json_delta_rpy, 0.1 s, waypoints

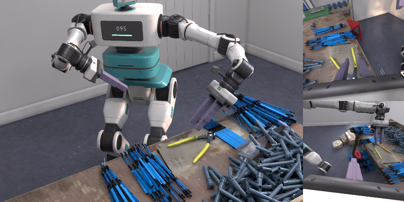R 509 114 154, -27 72 -64, 94 34 -1, 0. L 607 417 72, 38 -59 -71, -84 -54 0, 36. Camera 1840 600 816, -86 -24 -46, -24 97 -6

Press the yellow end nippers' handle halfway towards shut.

{"right": {"position": {"x": 0.9, "y": -0.1, "z": -0.2}, "rotation": {"roll": 0.1, "pitch": -0.1, "yaw": -0.1}}, "left": {"position": {"x": -0.1, "y": -0.1, "z": 0.2}, "rotation": {"roll": -0.3, "pitch": -0.4, "yaw": -0.2}}}
